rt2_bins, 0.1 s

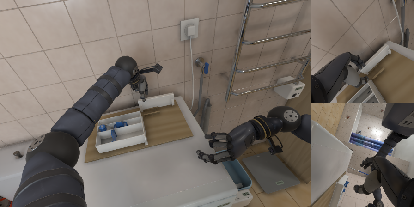R 420 11 130, 49 79 -37, -82 56 12, 64, tips 15 7 124, 24 87 125, 7 86 125, -10 40 66, -22 39 59. L 723 185 132, -1 -1 -100, -99 13 1, 31, tips 15 -24 125, 24 -70 125, 6 -70 126, -10 -40 66, -21 -39 59. Base. Camera 148 146 548, 77 -1 -63, -11 -99 -12

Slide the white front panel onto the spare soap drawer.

0 128 128 128 128 128 128 84 128 128 128 128 128 128 128 128 128 128 128 128 128 128 128 139 117 124 128 127 139 200 128 129 128 128 128 128 128 128 128 128 127 127 128 128 128 128 128 128
